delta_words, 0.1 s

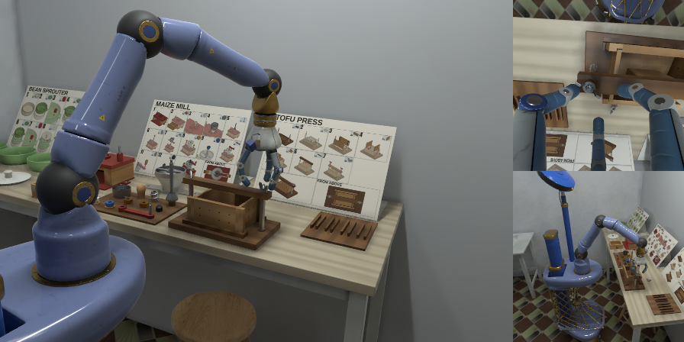R 29 359 1090, 0 100 0, -63 0 78, 61, tips 0 -38 147, 33 19 147, -33 19 147. Base. Camera 1363, 1 29 96, 100 -4 0

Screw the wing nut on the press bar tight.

R right 1 down 1 near 7 ccw 7 close 23t500513499i489494499m511493499 B500500500
